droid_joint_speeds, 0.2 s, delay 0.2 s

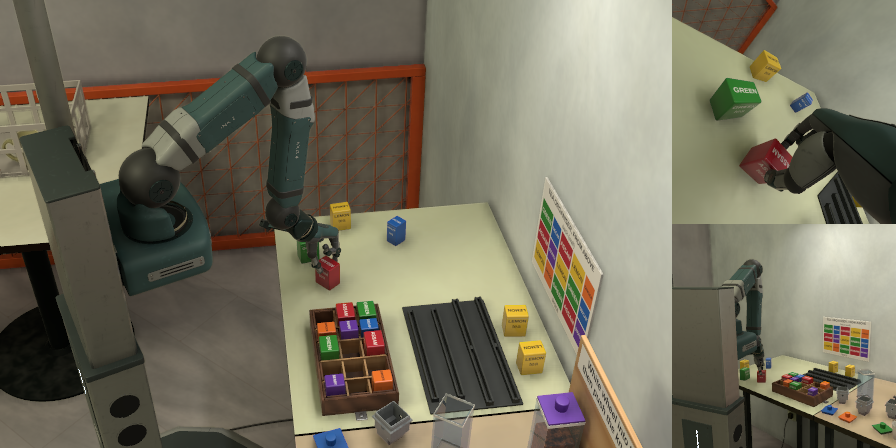R joints -7 56 133 -48 -15, 456 51 64, 6 -15 -99, 95 32 1, 21, tips 15 21 124, 15 72 125, 6 44 66. Torso joints 747. Base. Camera -216 -1348 1356, 36 71 -60, 89 -46 -2

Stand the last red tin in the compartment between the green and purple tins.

[0.07, -0.70, 0.30, 0.49, 0.29, 0.93, 0.000, 0.000, 0.000, 0.000, 0.000, 0.000, 0.000, 0.000, 0.000, -0.001, 0.000, 0.000, 0.00]
